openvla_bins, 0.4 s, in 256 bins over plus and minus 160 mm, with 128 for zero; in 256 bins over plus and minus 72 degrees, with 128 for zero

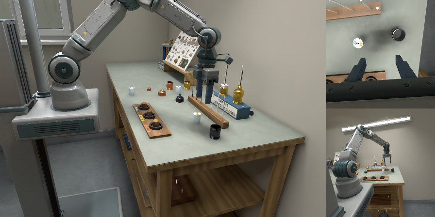R 157 -44 837, -3 92 39, 30 38 -87, 64. Base. Camera 432, 2 -92 -39

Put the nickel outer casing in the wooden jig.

160 182 117 128 127 128 149 128 128 128
